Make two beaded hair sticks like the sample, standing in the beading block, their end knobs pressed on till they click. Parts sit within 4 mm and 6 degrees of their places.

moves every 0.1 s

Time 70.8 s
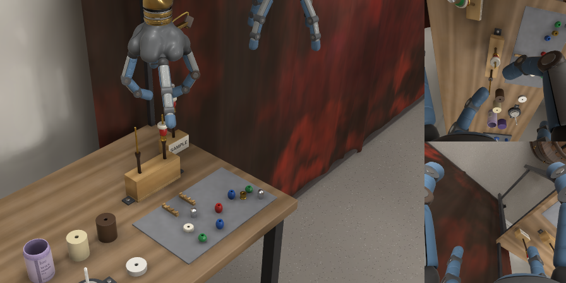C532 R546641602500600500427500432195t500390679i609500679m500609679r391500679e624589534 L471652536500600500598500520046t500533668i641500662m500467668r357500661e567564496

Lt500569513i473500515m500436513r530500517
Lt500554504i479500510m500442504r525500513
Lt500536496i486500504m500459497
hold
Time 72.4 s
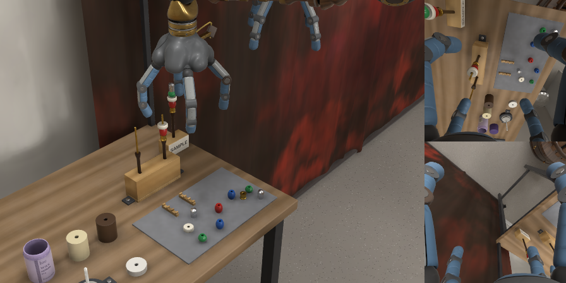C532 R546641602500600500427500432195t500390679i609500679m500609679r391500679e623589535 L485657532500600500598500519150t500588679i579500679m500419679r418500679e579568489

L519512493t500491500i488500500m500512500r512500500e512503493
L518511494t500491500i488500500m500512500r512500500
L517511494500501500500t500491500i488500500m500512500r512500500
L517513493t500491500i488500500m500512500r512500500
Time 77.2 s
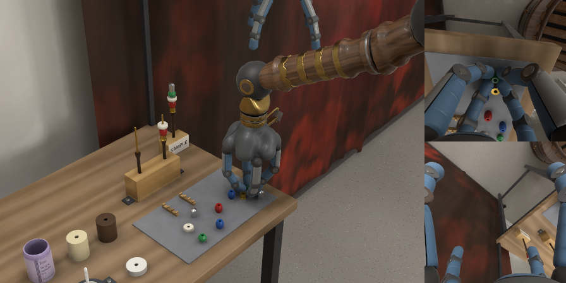C532 R546641602500600500427500432195t500390679i609500679m500609679r391500679e623589535 L522705522500600500599500514014t500517679i517501679m501483679r484500679e593579467

L500489499
L499477499
L494465501
L486456502
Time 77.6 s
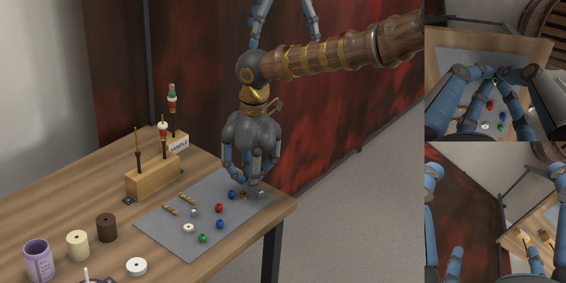C532 R546641602500600500427500432195t500390679i609500679m500609679r391500679e623589535 L521696522499600500599501514014t500517679i517501679m501483679r484500679e597577468

L479453505
L472455506
L467457507e485491524
L464458508
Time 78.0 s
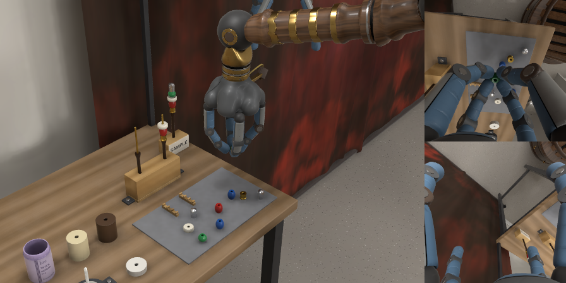C532 R546640602500600500427500432195t500390679i609500679m500609679r391500679e623589535 L510676525500600500599500514014t500517679i517501679m501483679r484500679e596573475

L462460509
L461463509
L459465509
L458468509500500500500
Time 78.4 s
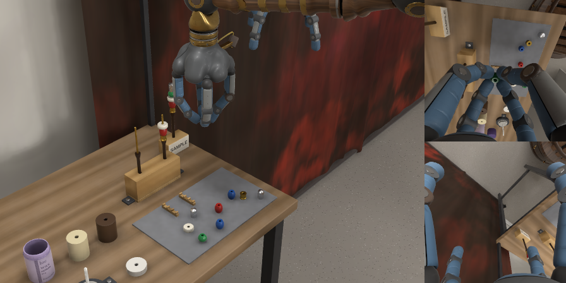C532 R546641602500600500427500432195t500390679i609500679m500609679r391500679e623589535 L493659530500600500599500514014t500517679i517501679m501483679r484500679e585570485

L457473510i493498497m498507497
L457479510
L465487508
L476494504
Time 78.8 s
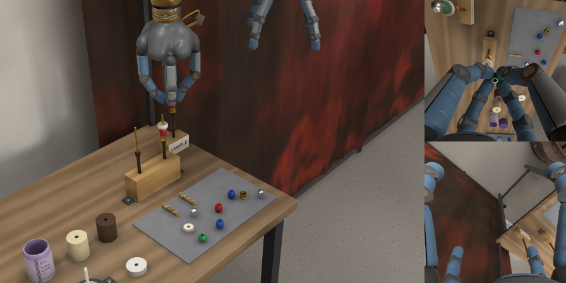C532 R546641602500600500427500432195t500390679i609500679m500609679r391500679e624589534 L475650535500600499599500514014t500516679i517500679m500483680r484500679e570566494

L488498501
hold
hold
hold
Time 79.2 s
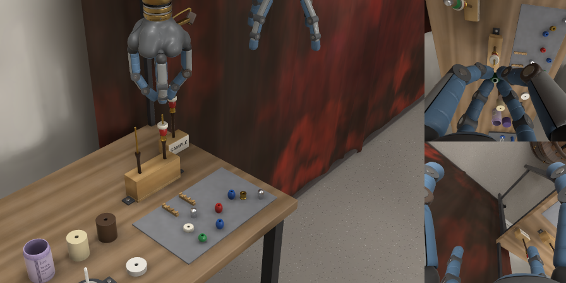C532 R546640602500600500427500432195t500390679i609500679m500609679r391500679e624589534 L472650536500600500599500514014t500516679i517500679m500483680r484500679e567565495

Lm499508496r507500497
hold
L500500499
L501500499e497496504
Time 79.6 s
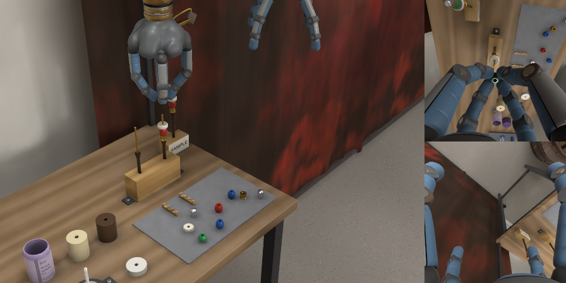C532 R546641602500600500427500432195t500390679i609500679m500609679r391500679e624589534 L472650536500600500599500514014t500516679i517500679m500483680r483500680e567565495

hold
hold
L500500498
hold
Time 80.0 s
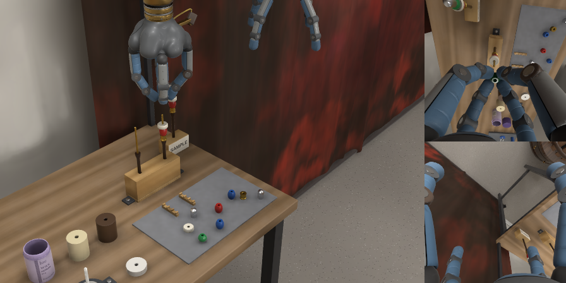C532 R546641602500600500427500432195t500390679i609500679m500609679r391500679e624589534 L472650536500600500599500514014t500516679i517500679m500483680r483500680e568564495

L499503498
L498509498
L498514498
L499515498
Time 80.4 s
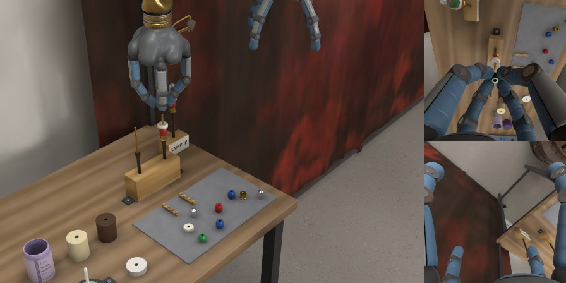C532 R546641602500600500427500432195t500390679i609500679m500609679r391500679e624589534 L471654536500600500599500514014t500516679i517500679m500483680r483500680e566565495

L500515498
L500513498
L501512499t500496498m500508495
L501513499
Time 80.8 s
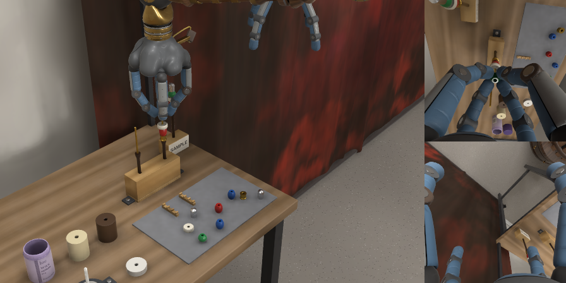C532 R546640602500600500427500432195t500390679i609500679m500609679r391500679e624589534 L471661536500600500599500514014t500516679i517500679m500483679r483500680e564567493

L501512498
L501509498
L501506498
hold
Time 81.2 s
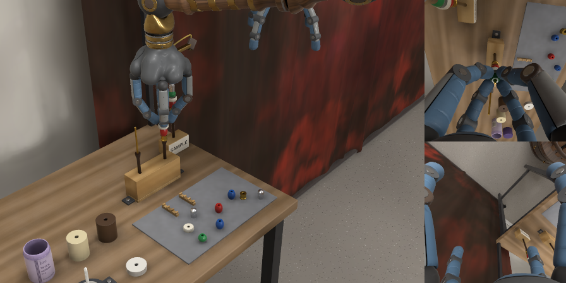C532 R546641602500600500427500432195t500390679i609500679m500609679r391500679e624589534 L472665536500600500599500514014t500516679i517500679m500483679r484500680e563568492

hold
L500499499
hold
Lt500498499i497500498m500504498r504500498
Lt500499500i499500500m500501500r501500500
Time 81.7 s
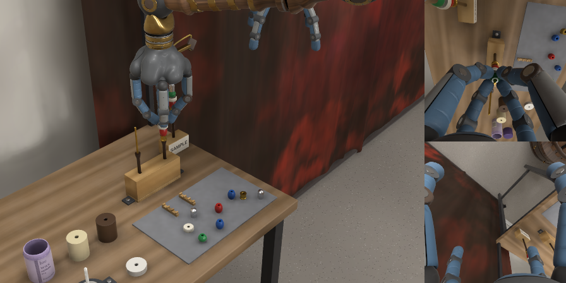C532 R546641602500600500427500432195t500390679i609500679m500609679r391500679e624589534 L471665536500600500599500514014t500517679i517500679m500483679r483500680e563568492

Lt500501500i501500500m500499500r499500500
Lt500502500i501500500m500498500r498500500
Lt500502499i502500499m500498499r497500499
Lt500503500i503500500m500497500r497500500
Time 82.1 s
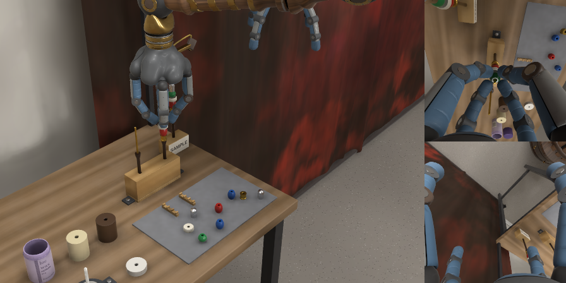C532 R546641602500600500427500432195t500390679i609500679m500609679r391500679e624589534 L471665536500600500599500514019t500519679i519500679m501481679r481500679e563568492

Lt500504500i504500500m500497500r495500500
Lt500503500r497500500
hold
hold
L500493498
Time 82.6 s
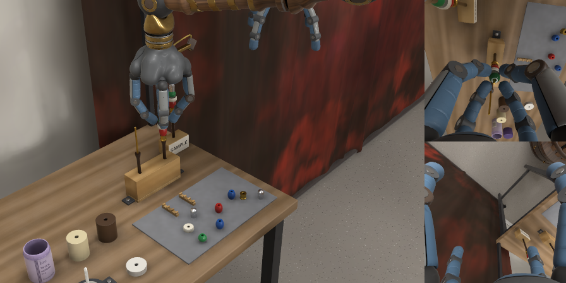C532 R546641602500600500427500432195t500390679i609500679m500609679r391500679e624589534 L471665536500600500599500514025t500522679i522500679m501478679r478500679e563568492

L501484498
L504479498500503500500e505495506
L510479496500507500500
L519489491500510500500
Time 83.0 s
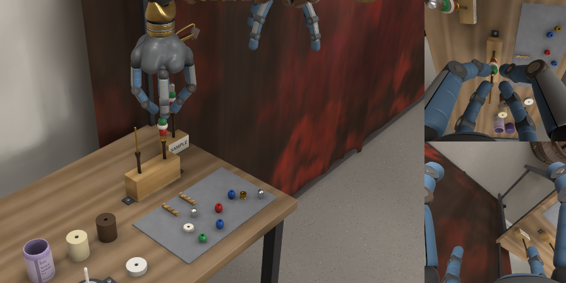C532 R546641602500600500427500432195t500390679i609500679m500609679r391500679e624589534 L473657535500600501600500508025t500522679i522500679m501478679r478500679e568567492

L528505486499513500500
L534517484499516499500
L536523484500517499500
L535526484500517500500e520516472
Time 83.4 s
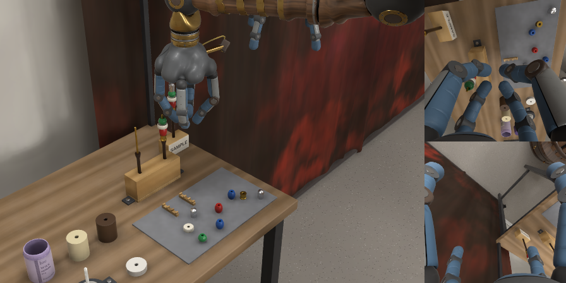C532 R546640602500600500427500432195t500390679i609500679m500609679r391500679e624589535 L487663529500600500599500485025t500522679i522500679m501478679r478500679e579575481

L534527484500517500500
L533527485500517499500
L532528485500517499500
L531529486500517499500
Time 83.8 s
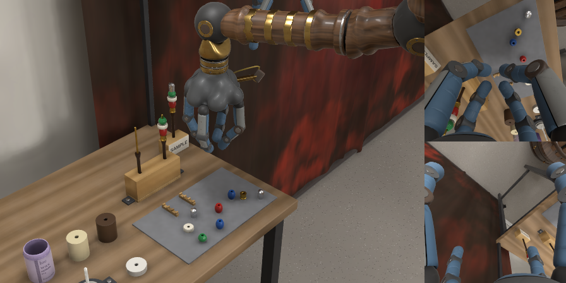C532 R546641602500600500427500432195t500390679i609500679m500609679r391500679e623589535 L502676523499600500591501460025t500522679i522500679m501478679r478500679e587582465

L531530486500516499500
L529531487500516499500
L527532488500516500500e504506481
L521529489500514500500e506500495
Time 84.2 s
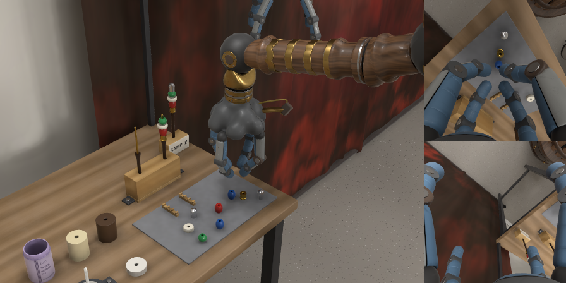C532 R546640602500600500427500432195t500390679i609500679m500609679r391500679e623589535 L514688518499600500580501440025t500522679i522500679m501478679r478500679e591586453

L514523493500510499500e503498504
L507514497500505499500
L502505498
hold
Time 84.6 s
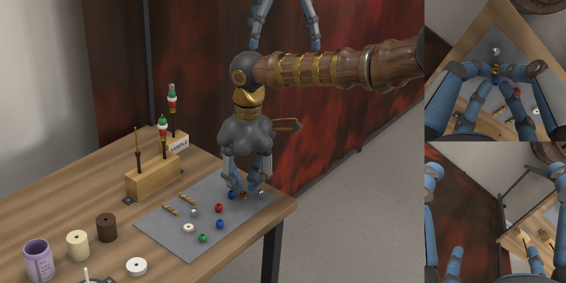C532 R546641602500600500427500432195t500390679i609500679m500609679r391500679e623589535 L519697516500600500572500430025t500522679i522500679m501478679r478500679e592586454

L499499498500500500500
hold
L500504499
L499514499
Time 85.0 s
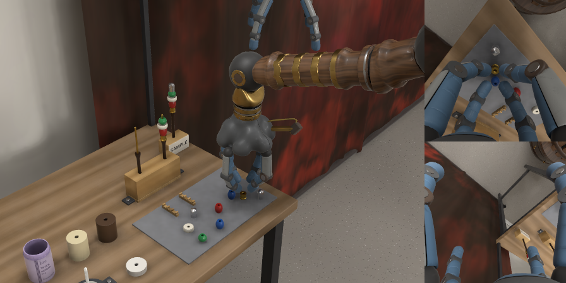C532 R546640602500600500427500432195t500390679i609500679m500609679r391500679e623589535 L519698516500600500572500430025t500522679i522500679m501478679r478500679e592586454

L499519498
L499517498
L499511498
hold
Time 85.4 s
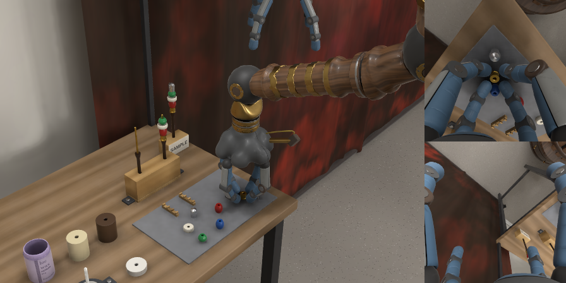C532 R546641602500600500427500432195t500390679i609500679m500609679r391500679e623589535 L518705516500600500572500430025t500522679i522500679m501478679r478500679e588587454

hold
hold
hold
Lt500494500i494500500m499505500r506500500
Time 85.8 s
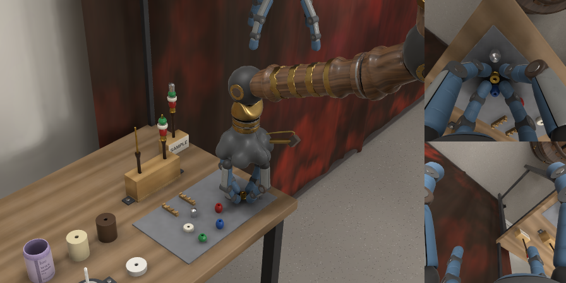C532 R546641602500600500427500432195t500390679i609500679m500609679r391500679e623589535 L518705516500600500572500430025t500522679i522500679m500478679r478500679e588587454

hold
Lt500494500i494500500m500506500r506500500
Lt500494499i493500499m500506499r506500499
Lt500494499i494500499m500506499r506500499
